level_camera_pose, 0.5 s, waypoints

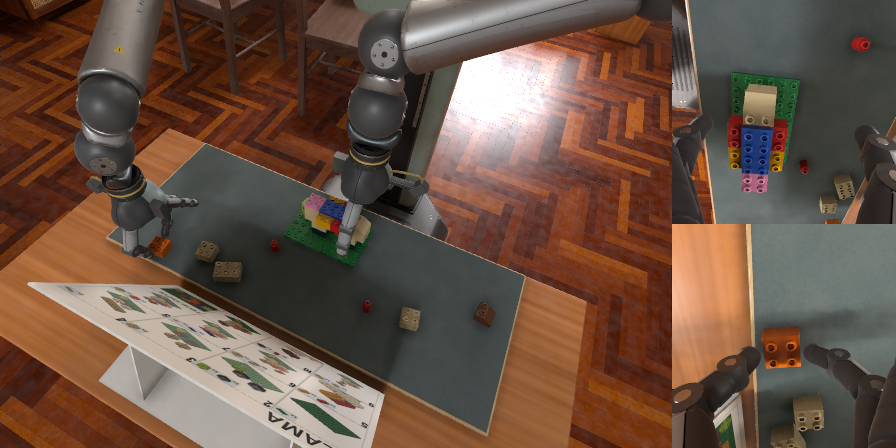R -312 648 430, 0 100 0, 33 0 94, 35, tips 0 -29 145, 23 98 133, 0 24 145, -23 101 131. L 65 557 424, -2 100 -2, -41 -2 -91, 119, tips 0 70 146, 23 -99 133, 0 -67 148, -23 -102 130. Base. Camera 688, 4 80 59, 100 -5 0
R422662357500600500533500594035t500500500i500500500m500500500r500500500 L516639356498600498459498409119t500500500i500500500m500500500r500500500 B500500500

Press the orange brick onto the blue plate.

R422663357500600499533500594014t500509500i500505496m500493500r500501498 L533647333499600499469499405106t500494498i500496497m500507499r500499500
